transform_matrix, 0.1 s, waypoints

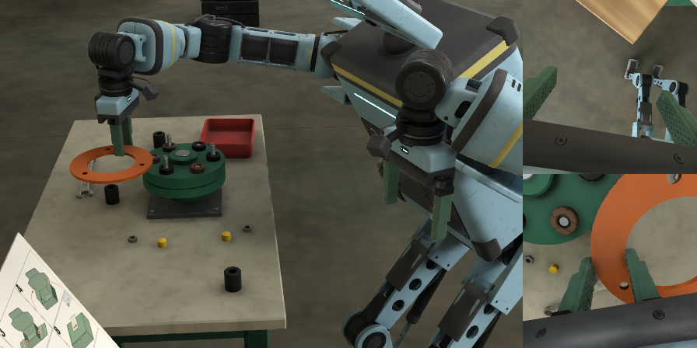R 622 -264 151, -2 -1 -100, 62 79 -2, 34. L 362 393 249, 0 0 -100, 0 -100 0, 110. Base. Camera 993 1224 817, -38 -82 -44, -90 43 -2
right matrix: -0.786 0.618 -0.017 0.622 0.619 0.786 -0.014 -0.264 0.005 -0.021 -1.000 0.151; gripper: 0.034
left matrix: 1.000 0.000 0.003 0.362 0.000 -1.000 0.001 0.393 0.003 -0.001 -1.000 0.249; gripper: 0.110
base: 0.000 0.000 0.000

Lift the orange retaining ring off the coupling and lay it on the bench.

right matrix: -0.803 0.596 -0.003 0.644 0.596 0.803 -0.005 -0.258 -0.001 -0.006 -1.000 0.135; gripper: 0.024
left matrix: 1.000 0.000 0.001 0.361 0.000 -1.000 0.000 0.393 0.001 0.000 -1.000 0.250
